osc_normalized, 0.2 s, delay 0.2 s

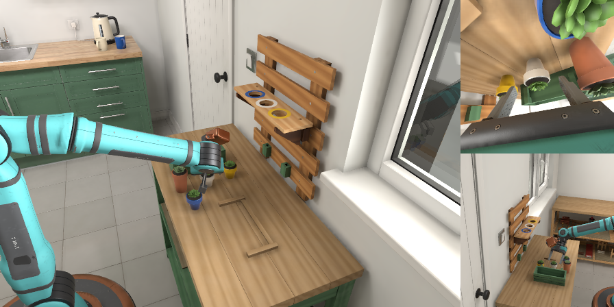R 664 -26 72, 35 58 -74, -86 52 0, 85. Base. Camera 154 -843 767, 51 67 -54, 80 -61 0

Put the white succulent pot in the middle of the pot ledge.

[0.005, 0.008, -0.012, 0.000, 0.000, 0.000, -0.55, 0.000, 0.000, 0.000]
